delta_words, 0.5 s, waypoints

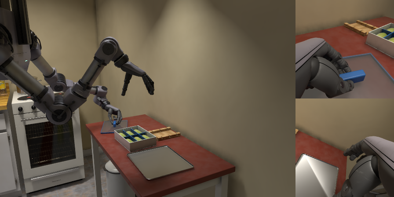R -51 216 1027, 1 100 -1, 98 0 19, 96, tips 15 -12 123, 26 105 124, 5 106 125, -16 106 122, -40 102 103. L -228 522 1536, 7 77 -64, -100 4 -7, 14, tips 15 -30 124, 21 -59 126, 5 -60 125, -11 -40 66, -27 -38 60. Base. Camera 553, -1 23 97, 100 2 0

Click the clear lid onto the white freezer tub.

R right 0 L left 1 tipaway 0 close 14t504467485i498517493m500516492r500500497l500500498 B500499500
